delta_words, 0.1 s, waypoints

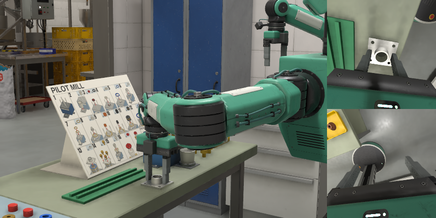R 440 136 1860, 1 100 0, 69 -1 72, 110. L -17 417 1280, 0 100 0, 83 0 -56, 46. Camera 440, 0 17 99, 100 0 0

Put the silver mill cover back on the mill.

R away 1 tipleft 1 L up 1 away 1 ccw 1 close 40
